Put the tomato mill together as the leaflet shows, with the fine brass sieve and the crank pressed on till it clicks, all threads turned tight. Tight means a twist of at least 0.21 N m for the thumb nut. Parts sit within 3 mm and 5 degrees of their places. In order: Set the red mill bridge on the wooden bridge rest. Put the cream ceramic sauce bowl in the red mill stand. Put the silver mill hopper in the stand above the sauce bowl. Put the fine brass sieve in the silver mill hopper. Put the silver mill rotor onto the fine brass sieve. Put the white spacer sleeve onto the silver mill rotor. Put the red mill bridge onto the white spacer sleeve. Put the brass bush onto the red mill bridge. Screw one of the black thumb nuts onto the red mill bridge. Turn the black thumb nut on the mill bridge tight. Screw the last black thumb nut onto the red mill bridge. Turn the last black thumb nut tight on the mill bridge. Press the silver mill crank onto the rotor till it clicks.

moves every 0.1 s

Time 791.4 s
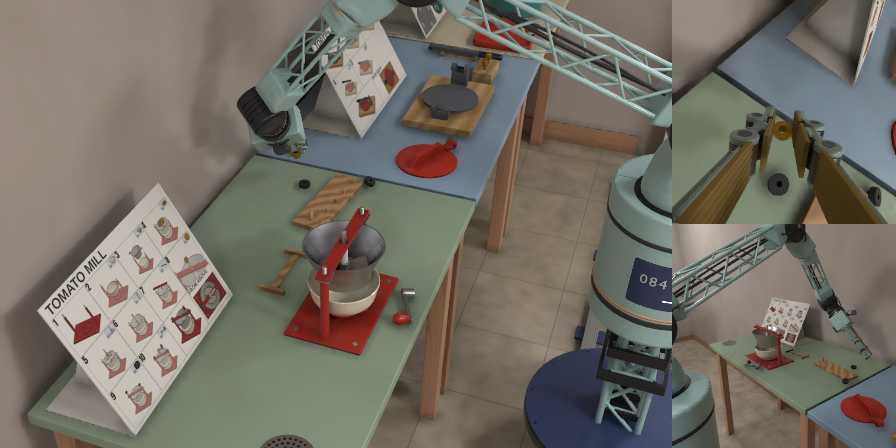C536 R475793741515569571597478501022e542648668

R491505500511502516500
R492506500510501515500
R493511499509501512500
R495517500506501509500
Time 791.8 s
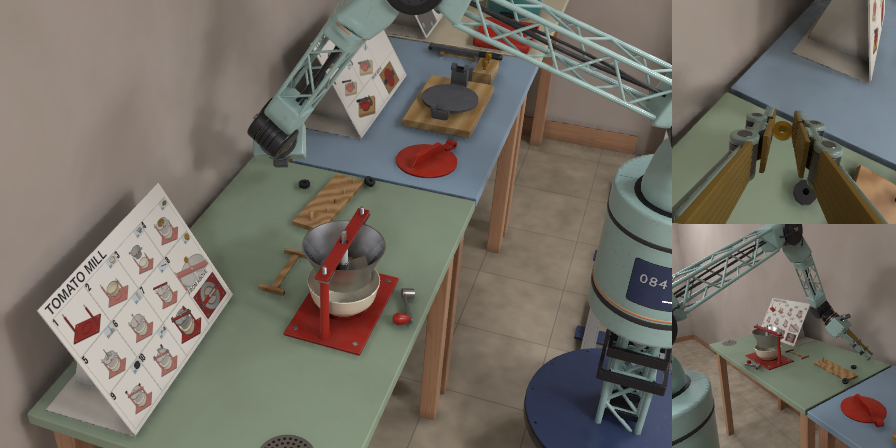C536 R472796741505561579600497496022e540651664

R497523500
R500524500501500502500
R500520500
R501514500
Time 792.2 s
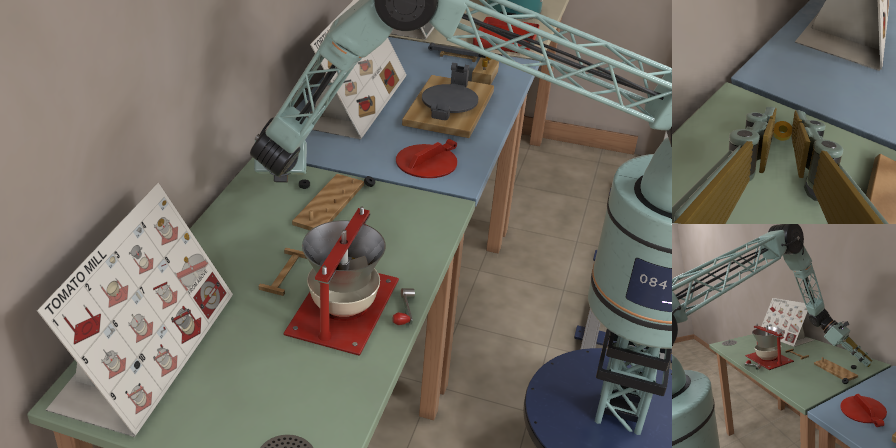C536 R472805742503559580600500496022e537658664

R500509500
R500505500
R500503500
hold
hold
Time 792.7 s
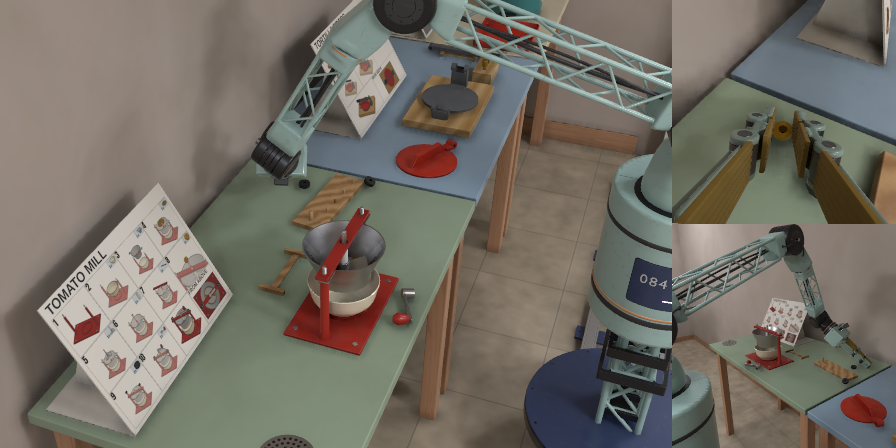C536 R471807742503559580600500496022e536660664

R500502500500500500517
hold
hold
hold
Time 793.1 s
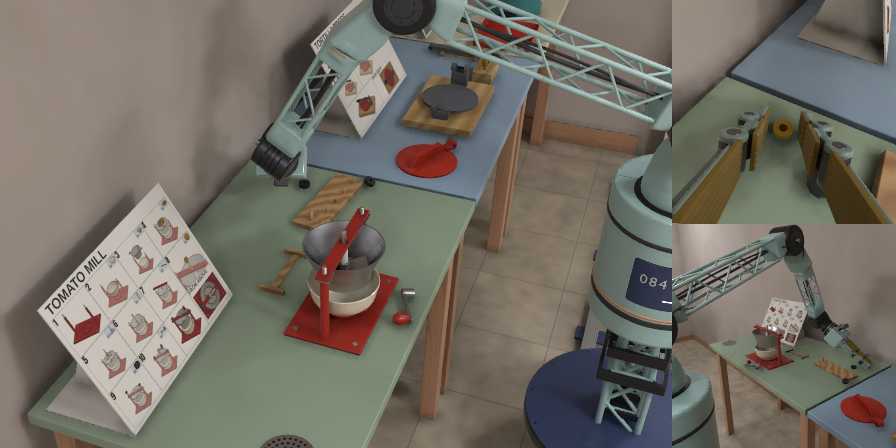C536 R471807742503559580600500496039e536660664

hold
hold
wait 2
R500494493
R500487486
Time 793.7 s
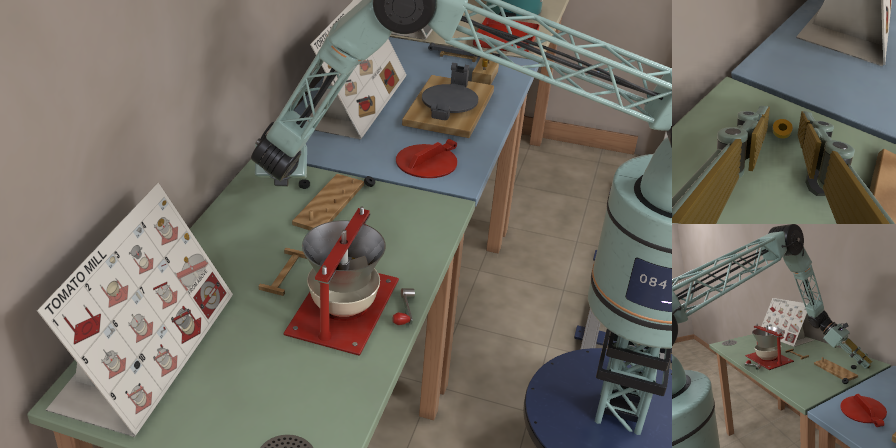C536 R472807741503560580600500496039e536660663

R499480485497502500500
R499479490494506500500
R501482498491511499500
R501486503488514499500
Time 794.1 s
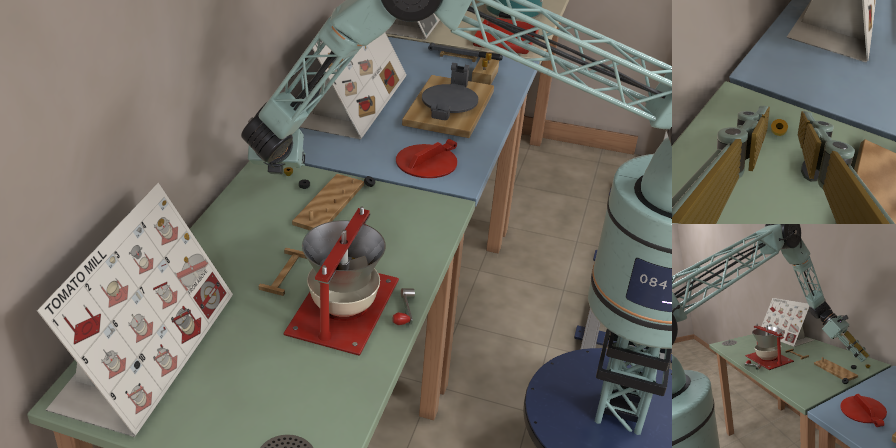C536 R472798736510566574599500486039e539653662

R500490506485514500500
R500491506484514501500
R500493506484514503500
R499495505484513504500
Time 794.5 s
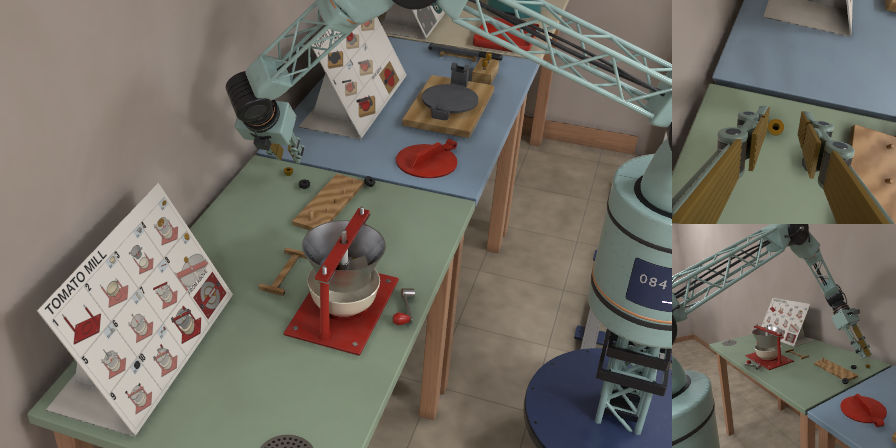C536 R472794738521580556594497467039e541651671

R500496506484512505500
R500498506484512506500
R500499505484511507500
R500499505484511508500
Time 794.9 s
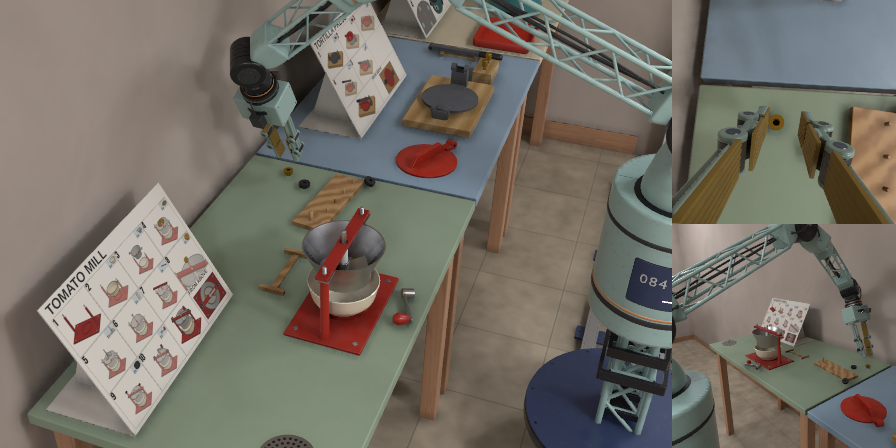C536 R472794740521592534588497453039e545648682

R500501505484511509500
R500503506484510511500
R500505506484509512500
R500505506485509513500
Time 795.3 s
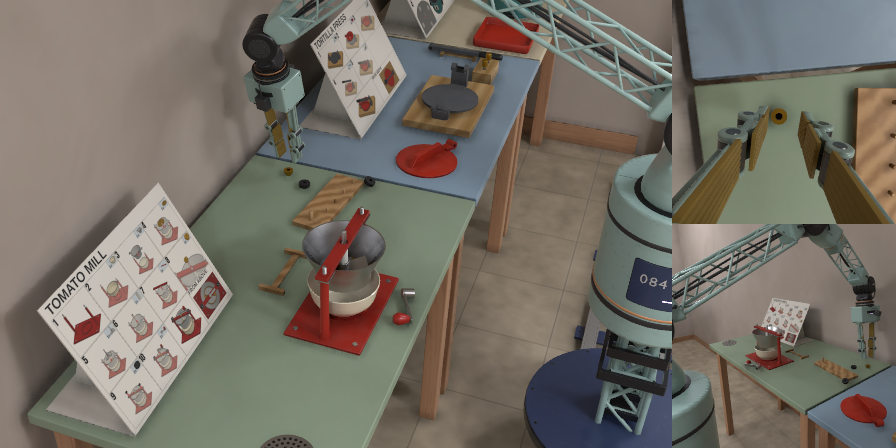C536 R472795742513598515582498443039e551644694

R499505505487508512500
R499503505489507510500
R500502504493504506500
R500501502
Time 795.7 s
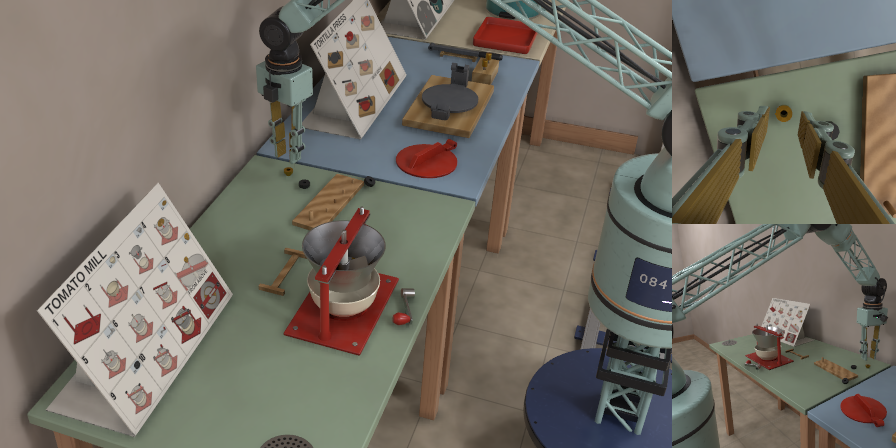C536 R471796744501600501577500436039e557641702

hold
hold
hold
hold
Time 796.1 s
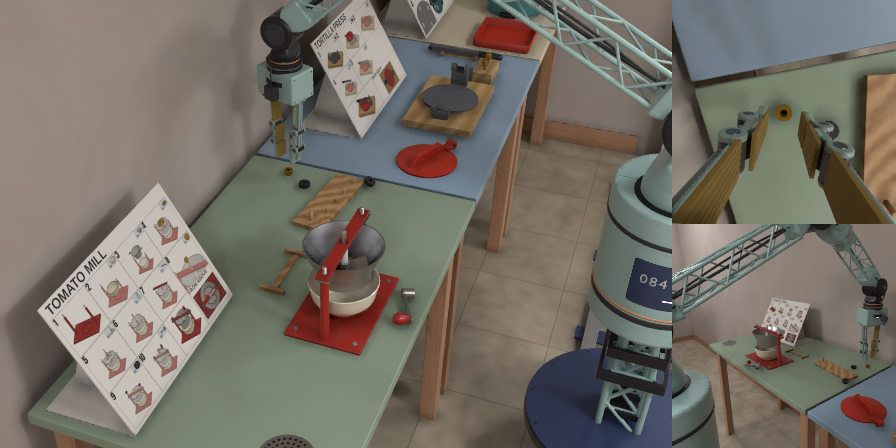C536 R472796744500600500577500436039e557641703

R500500500500494500513
R500500500500488500500
R499501500500485500500
R499501500500483500500
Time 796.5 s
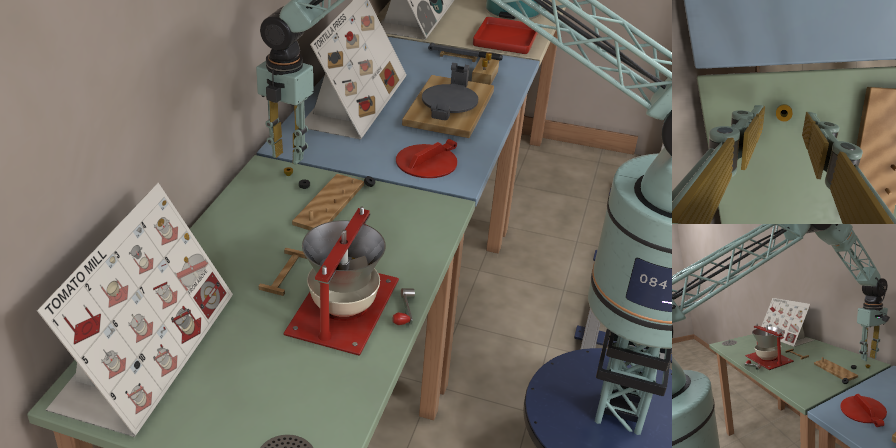C536 R471796744500600500586500450052e557641703

R500501500500484500500
R500500500500488500500
R500500500500493500500
hold
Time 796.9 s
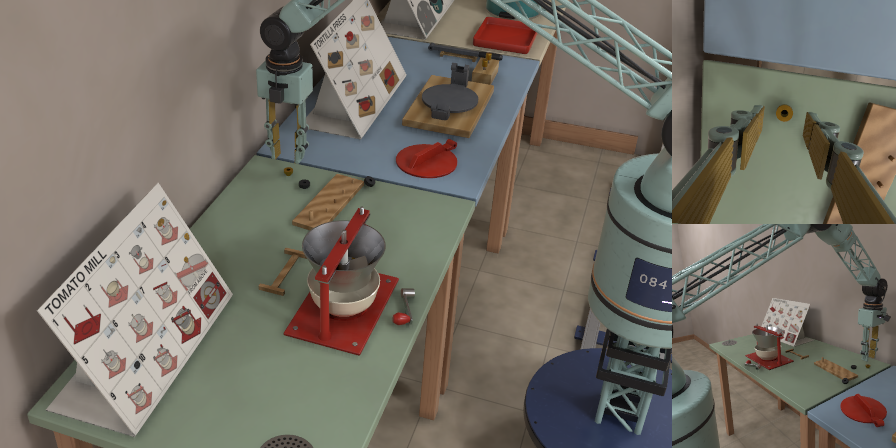C536 R471796744500600500593500464052e557641703

R500500500
hold
R500501500
R500508500
R500516500
R500520500
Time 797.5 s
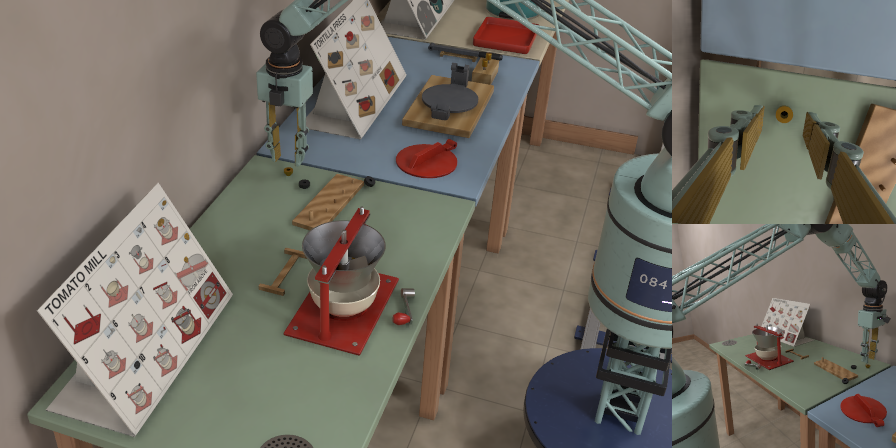C536 R471800744500600500593500464052e556644703

R500518500
R500514500
R500511500
R500506500
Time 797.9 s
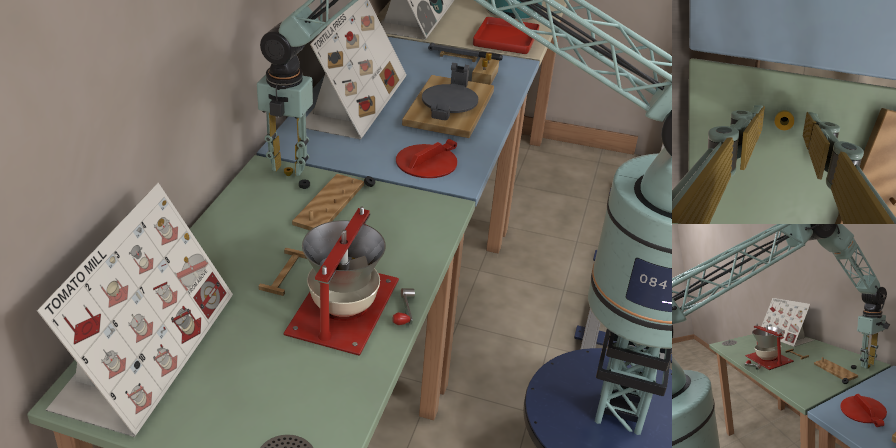C536 R471806744500600500593500464052e554648704

hold
R500500500
hold
R500500500500500500461
hold
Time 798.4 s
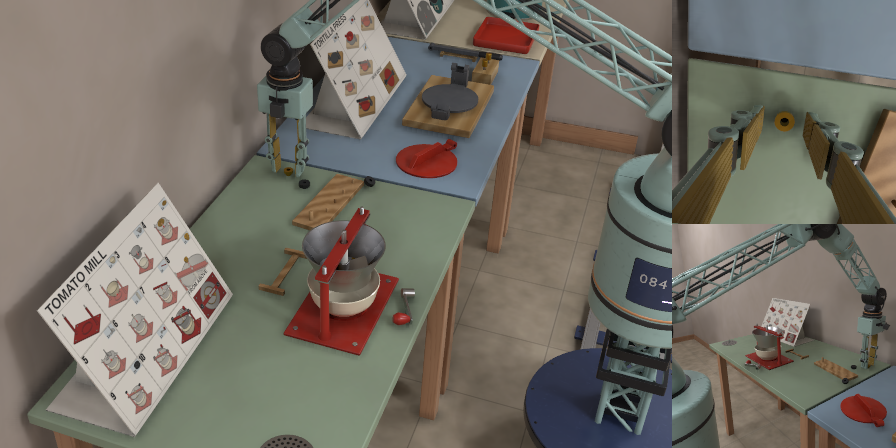C536 R471807744500600500593500464052e554648704

hold
hold
hold
hold
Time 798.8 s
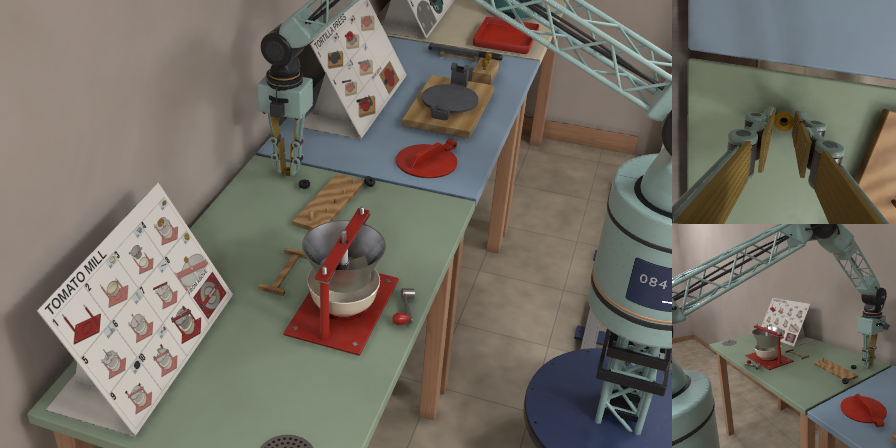C536 R471807744500600500593500464024e554648704

hold
hold
R500490500500499500500
R500480499500497500500
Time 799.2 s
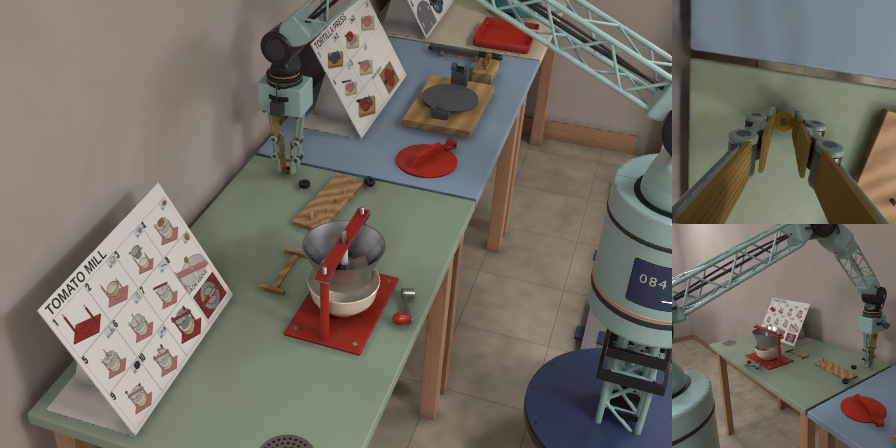C536 R471804744500600500594500465023e554647704

R502471492500491500500
R505470482500485500500
R508472470500481499500
R511476461500480499500
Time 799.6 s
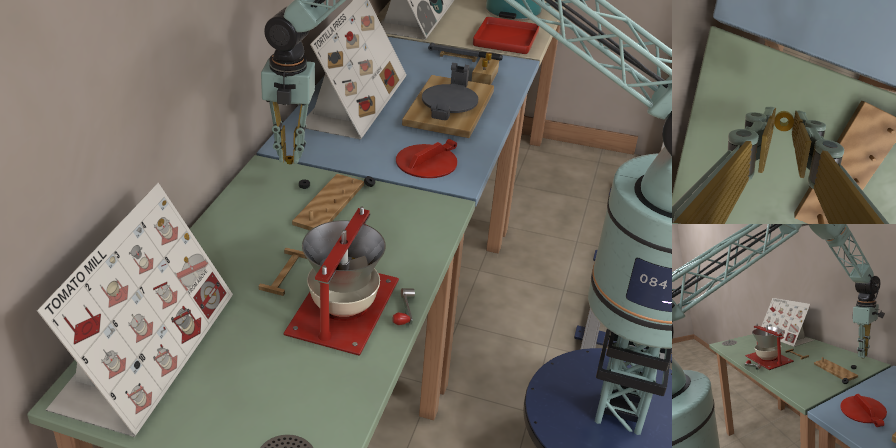C536 R474792735499600501599501487023e559635699

R512482456499481498500
R513482455499481498500
R511483455499480498500
R512483454499481498500
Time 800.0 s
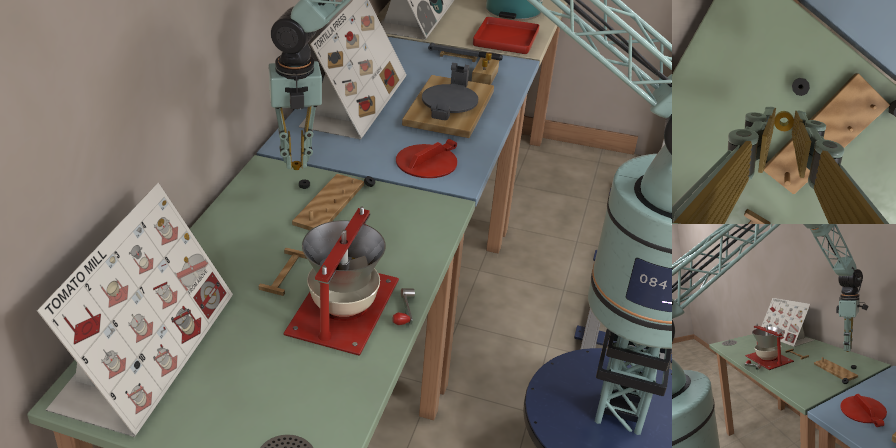C536 R478786718499600501599501512023e562623687

R512483454499481498500
R512483455499480499500
R512483455499480499500
R512483455498481498500
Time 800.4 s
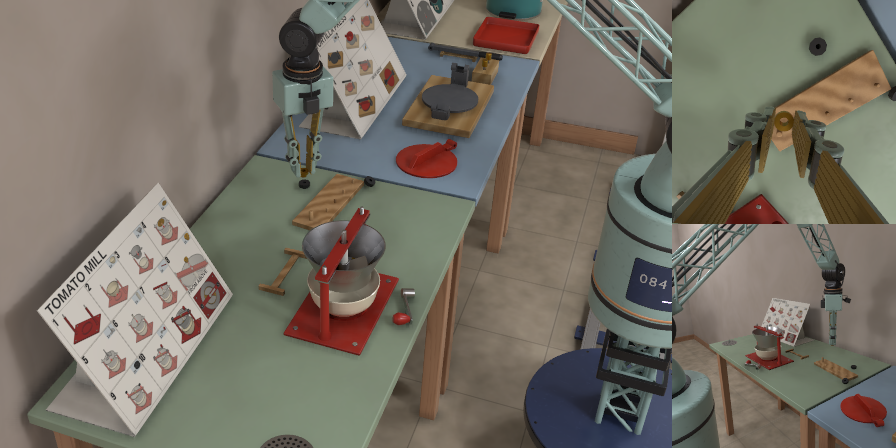C536 R484778697499600501591501543023e567613675

R512482455499481498500
R512483455499481498500
R512483455499480499500
R512483455499480499500
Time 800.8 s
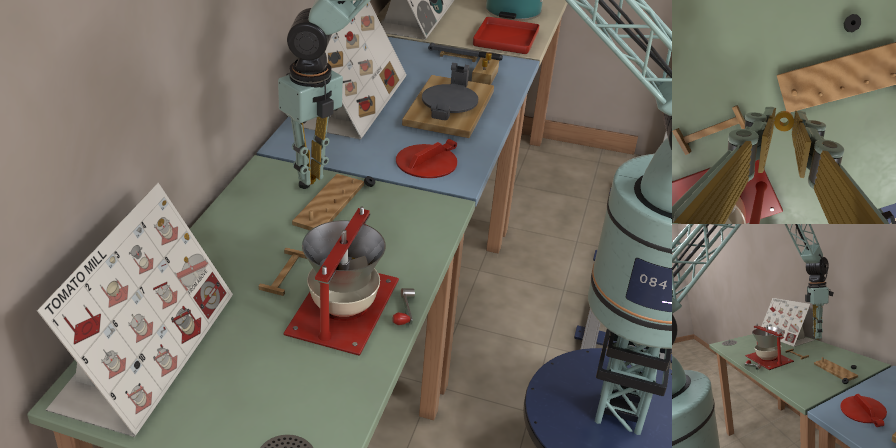C536 R489771678499600502575500567023e572604663

R513483454498480498500
R512483455499481498500
R512484455499481499500
R512483455499481499500
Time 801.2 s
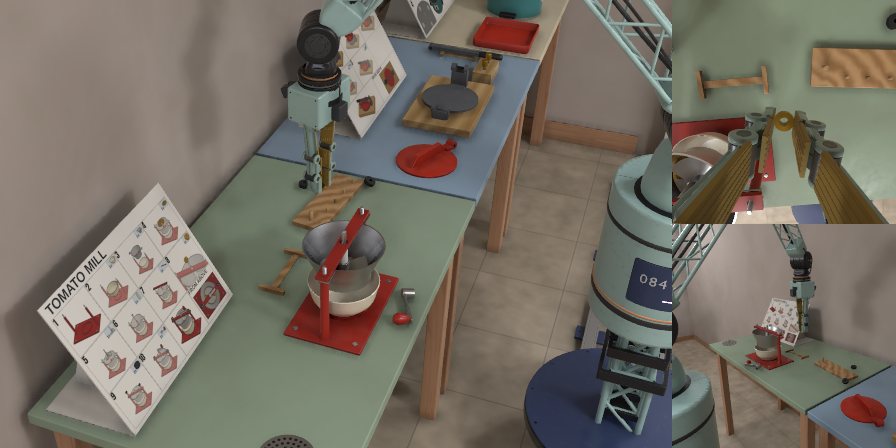C536 R494764659499600502553499585023e578597652

R512483455498481499500
R511483455498480498500
R512483455499480498500
R512483455499481499500
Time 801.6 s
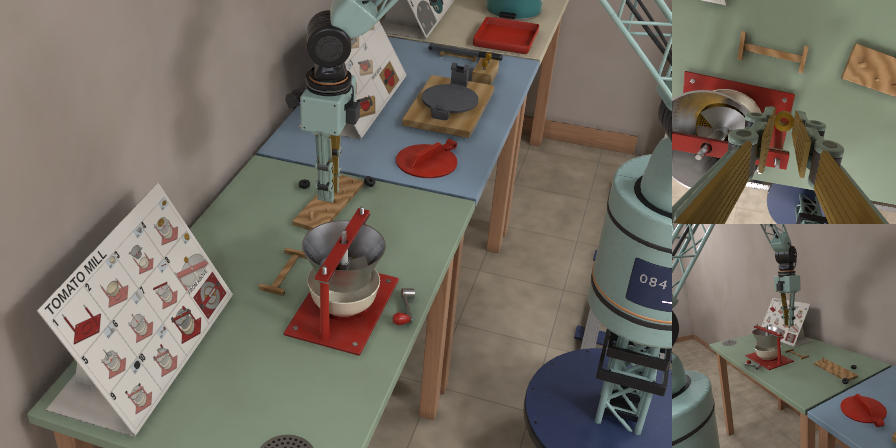C536 R499756640499600501526499596023e584591641

R512483454499481499500
R512483455499481499500
R512483455499481499500
R512484457498481499500
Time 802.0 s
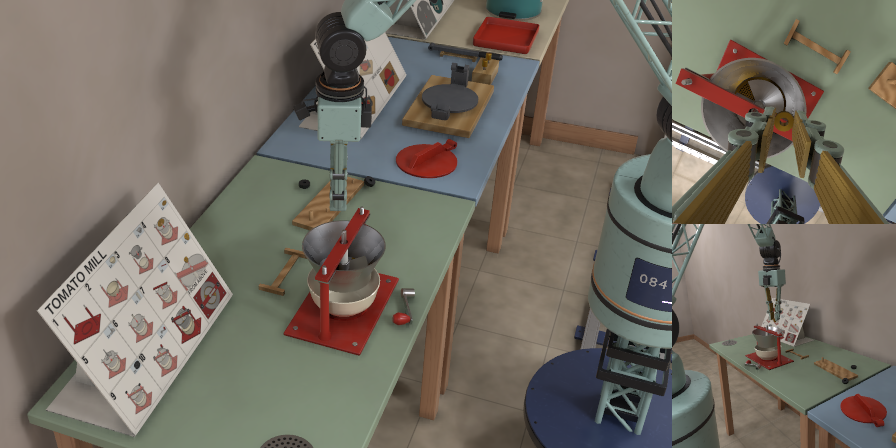C536 R504749621499600502498498600023e591586631

R509487465498485499500
R506491476498490499500
R503496487498494499500
hold
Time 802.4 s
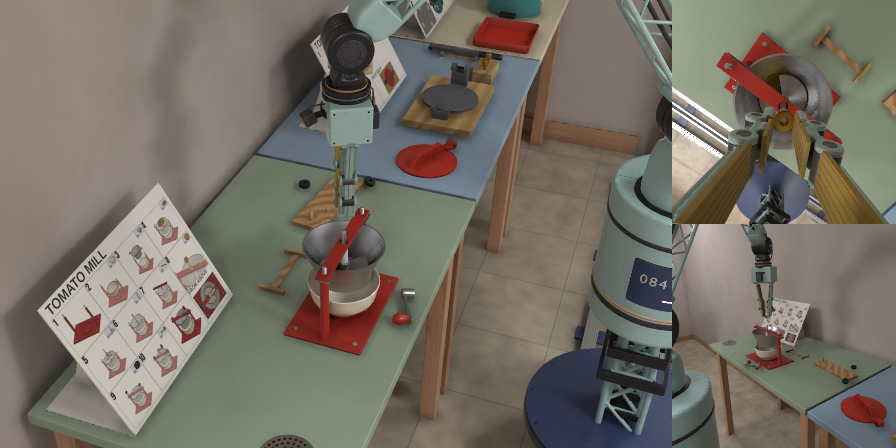C536 R506746612500600501484499599023e595584626

hold
hold
R499509500
R499517500
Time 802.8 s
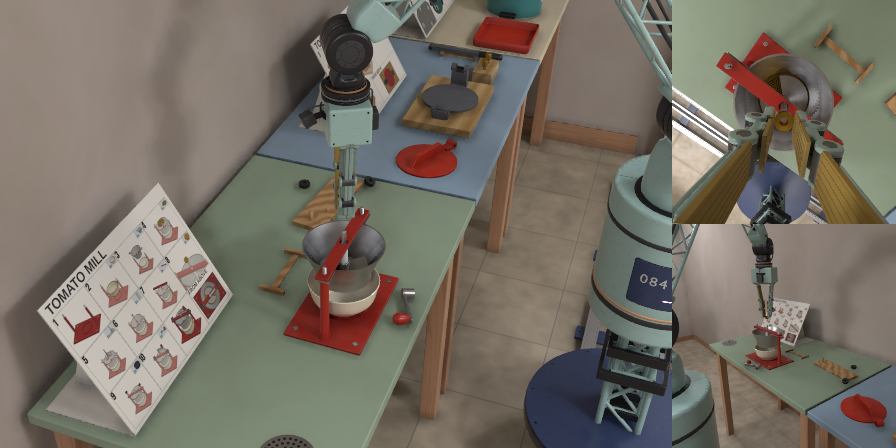C536 R506748612500600500485500599023e594585626

R499520499
R500515500500500500500
R500511500
R500510500
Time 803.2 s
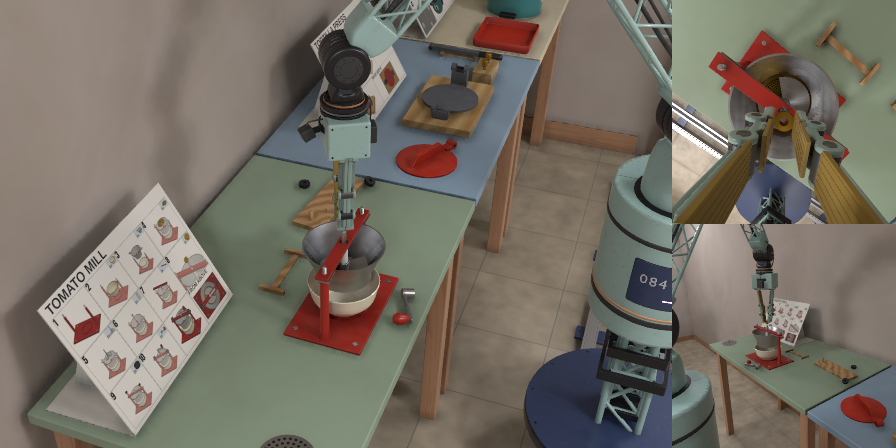C536 R506754612500600500485500599023e590588626

R501508500
R500507500
R500510500
R500514500
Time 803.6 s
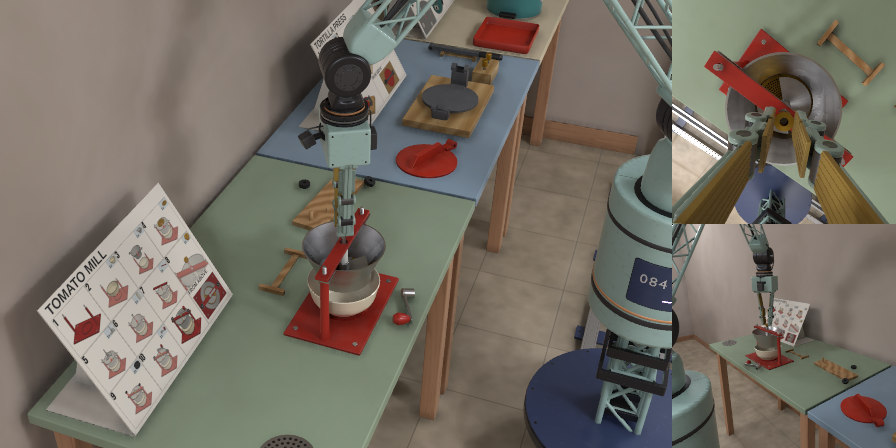C536 R506759612500600500485500599023e588589625

R500514500
R500510500
R500507500
R500506500
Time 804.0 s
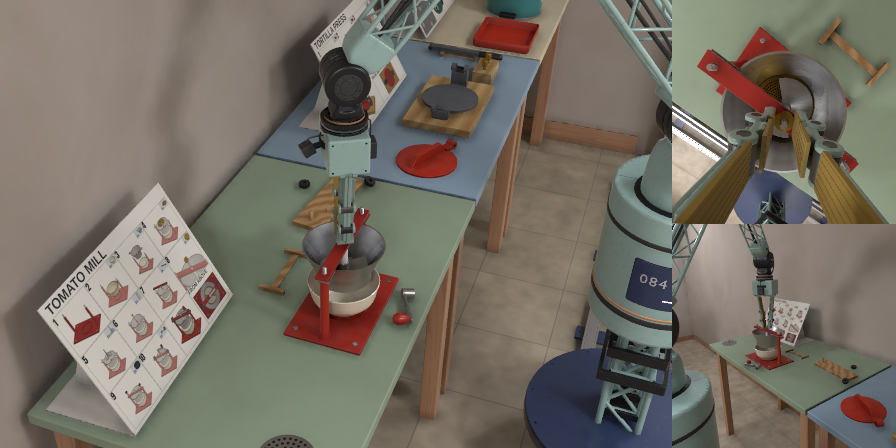C536 R506763612500600500485500599023e585591625

R500506500
R500505500
R500504500
R500501500
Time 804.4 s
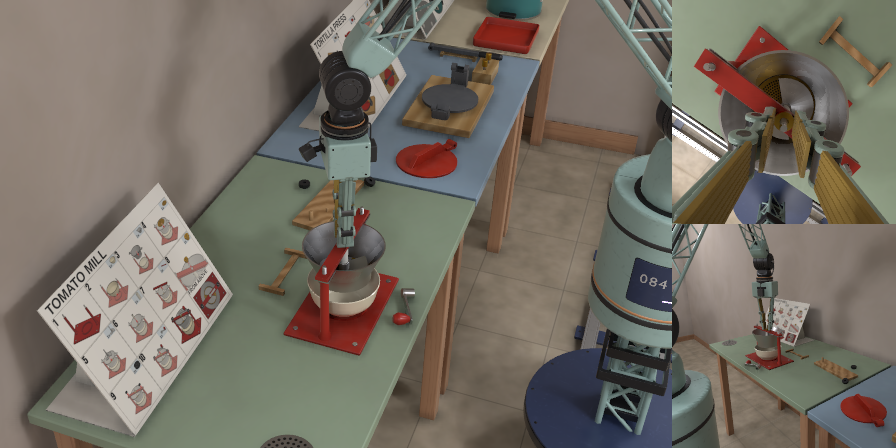C536 R506764612500600500485500599023e584592625

hold
hold
R500501500500500500521
hold
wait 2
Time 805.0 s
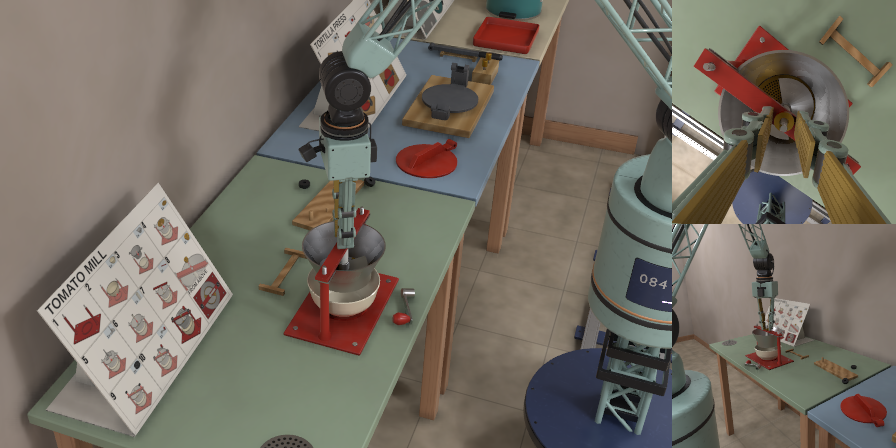C536 R506765612500600500485500599036e584593625

hold
hold
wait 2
R500490500
R499479501500498500511
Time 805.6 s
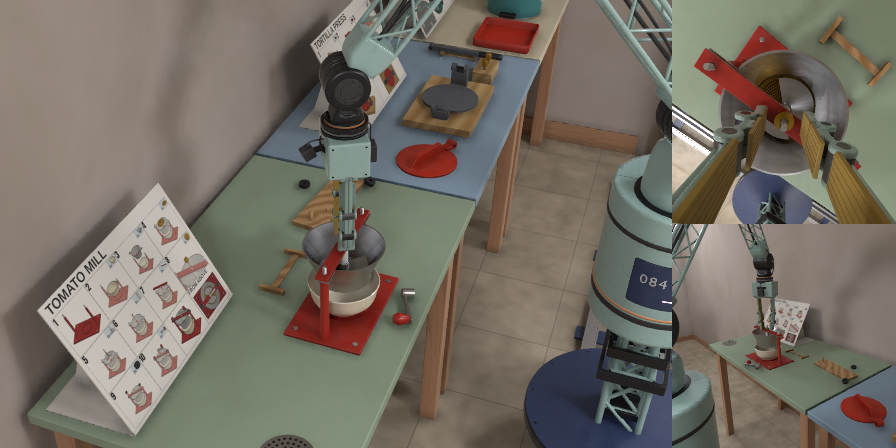C536 R506764612500600500485500599045e585592625

R499470506500493500500
R497472513500487499500
R495481527500483499500
R492491539500481500500
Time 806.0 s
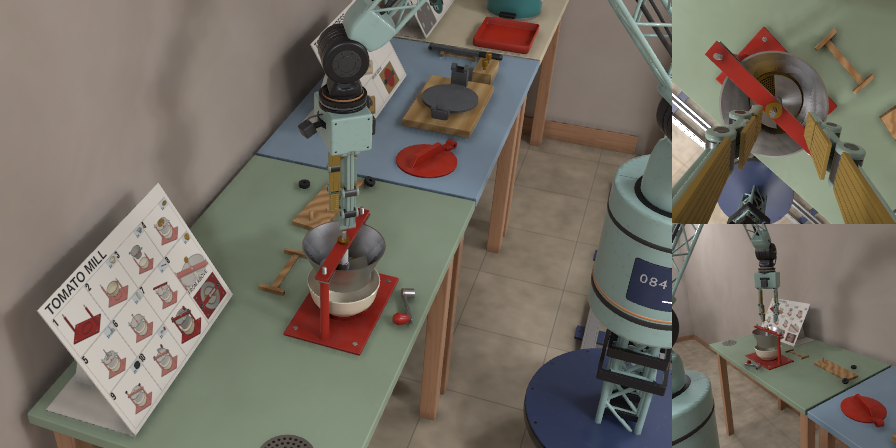C536 R505752618500600500469500595056e590587629

R490500546500481500500
R490503547501482500500
R490507543501482500500
R491509539501482500500
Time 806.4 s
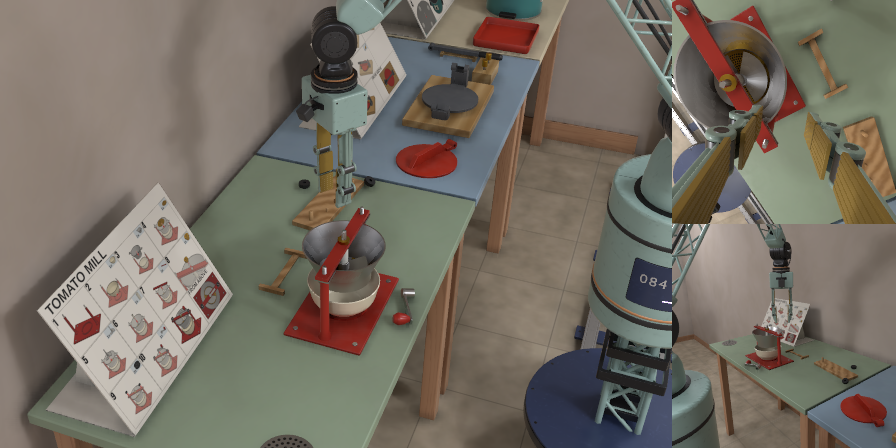C536 R501753636500600499444501583056e587589639

R492512539501482500500
R491515541502482500500
R491519544502483501500
R490522546501483501500
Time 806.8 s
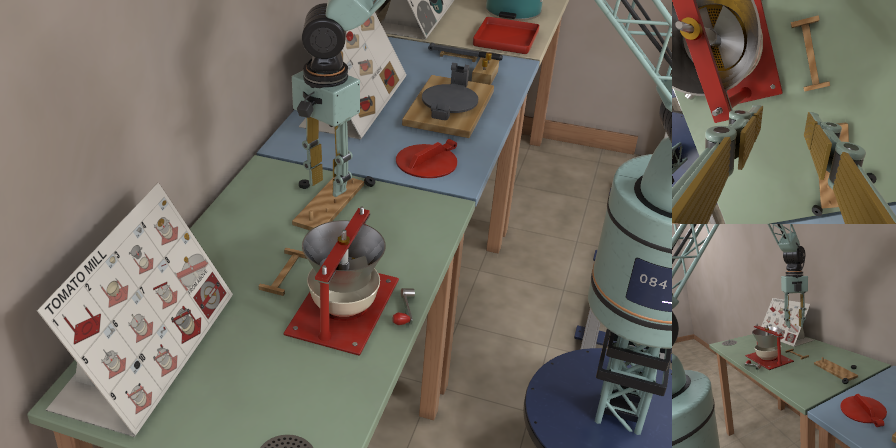C536 R497759654501600499424501565056e582593648

R491523547501483501500
R491523545501482501500
R491521543501482501500
R491521543501482501500
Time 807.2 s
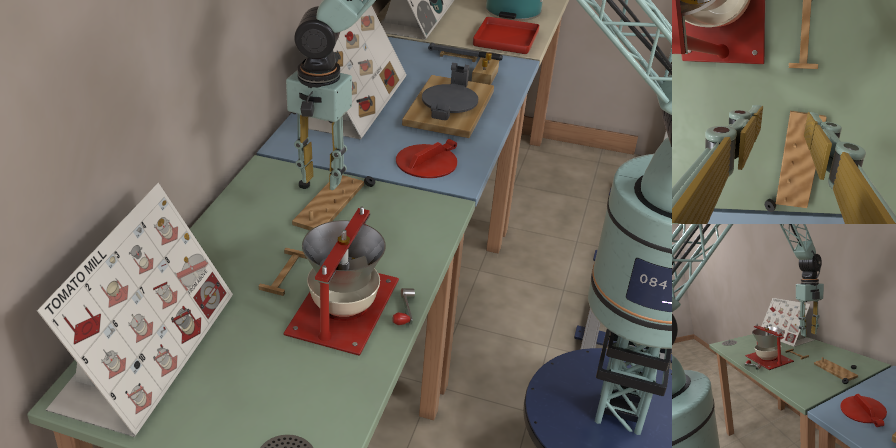C536 R493768673501600499410502543056e575601660

R490522543502482501500
R491522543502482501500
R491522543501482502500
R491522544501482502500
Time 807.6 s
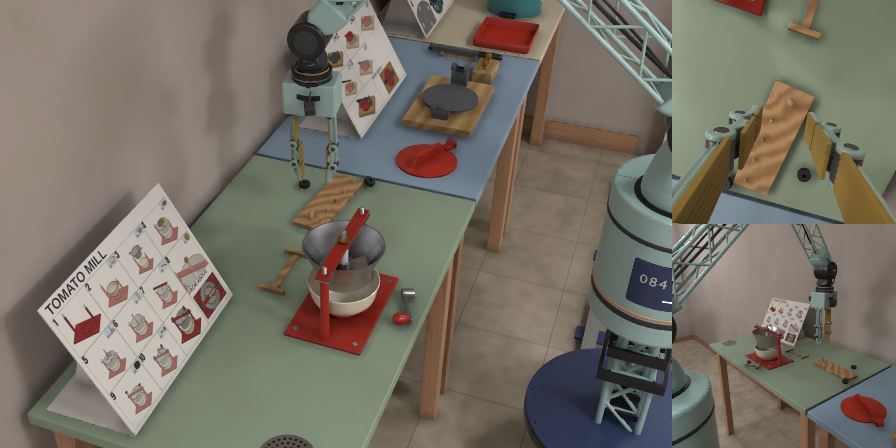C536 R490778691501600499401501517056e569609671

R491522544501482501500
R490522543502481501500
R491522543502481501500
R491521543501482502500
